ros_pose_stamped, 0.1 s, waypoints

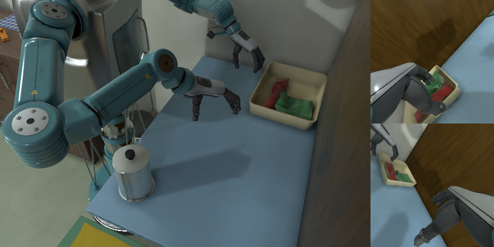R 446 -196 1062, 19 9 -98, 91 36 21, 94, tips 15 -8 124, 22 101 126, 4 101 126. L 502 180 980, 14 -5 -99, -94 30 -15, 61, tips 15 -9 124, 21 -85 126, 4 -85 125. Base. Camera 519 -775 1582, -19 69 -70, 97 26 0
right_pose: {position: {x: 0.4455, y: -0.1965, z: 1.0624}, orientation: {x: 0.558, y: 0.823, z: 0.092, w: 0.054}}
right_gripper: {position: 0.0938}
right_thumb: {thumb_x: 0.0148, thumb_y: -0.0076, thumb_z: 0.1244}
right_index: {index_x: 0.0215, index_y: 0.1014, index_z: 0.1256}
right_middle: {middle_x: 0.0038, middle_y: 0.1010, middle_z: 0.1256}
left_pose: {position: {x: 0.5025, y: 0.1798, z: 0.9803}, orientation: {x: -0.589, y: 0.805, z: -0.062, w: 0.044}}
left_gripper: {position: 0.0606}
left_thumb: {thumb_x: 0.0152, thumb_y: -0.0091, thumb_z: 0.1245}
left_index: {index_x: 0.0213, index_y: -0.0846, index_z: 0.1257}
left_middle: {middle_x: 0.0039, middle_y: -0.0848, middle_z: 0.1255}
base: {forward: 0.0000, left: 0.0000, turn_left: 0.000}

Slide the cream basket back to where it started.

right_pose: {position: {x: 0.4446, y: -0.2123, z: 1.0674}, orientation: {x: 0.583, y: 0.805, z: 0.093, w: 0.054}}
right_gripper: {position: 0.0957}
right_thumb: {thumb_x: 0.0148, thumb_y: -0.0106, thumb_z: 0.1234}
right_index: {index_x: 0.0215, index_y: 0.1044, index_z: 0.1246}
right_middle: {middle_x: 0.0038, middle_y: 0.1050, middle_z: 0.1257}
left_pose: {position: {x: 0.4858, y: 0.1649, z: 1.0003}, orientation: {x: -0.574, y: 0.815, z: -0.069, w: 0.046}}
left_gripper: {position: 0.0664}
left_thumb: {thumb_x: 0.0152, thumb_y: -0.0071, thumb_z: 0.1245}
left_index: {index_x: 0.0213, index_y: -0.0866, index_z: 0.1257}
left_middle: {middle_x: 0.0039, middle_y: -0.0868, middle_z: 0.1255}
